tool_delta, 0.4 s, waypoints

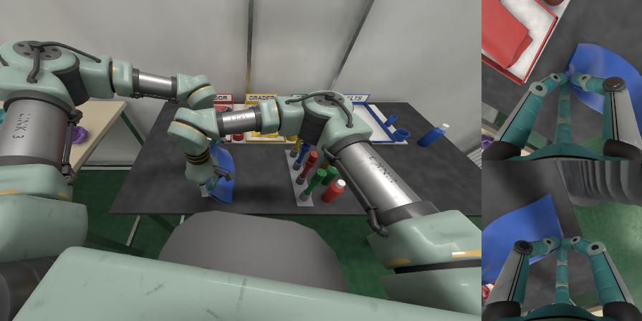R -106 471 248, 1 100 -8, -82 -4 -57, 1, tips 0 -12 144, 6 3 142, -5 4 142. L -118 469 463, -2 98 19, 90 10 -42, 11, tips 0 26 143, 7 6 148, -2 5 146. Base. Head 8 52. Camera 1384, 0 79 61, 100 0 0

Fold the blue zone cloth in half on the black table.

R481525525500500500504t500516491i483490488m517490487 L482475526500500500524t500492496i466509475m527509478 B500500500
